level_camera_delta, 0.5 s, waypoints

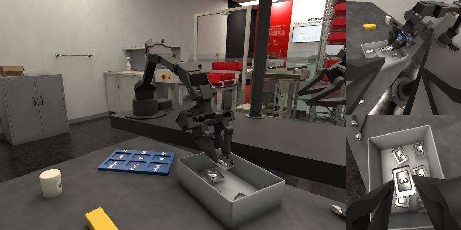R 110 225 481, 26 87 -42, -84 -2 -55, 34. L 294 83 471, -78 55 30, 27 -13 95, 66. Camera 1107, 0 25 97, 100 1 0

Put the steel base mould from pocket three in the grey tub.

R514544486498493498490 L500500500500500500500
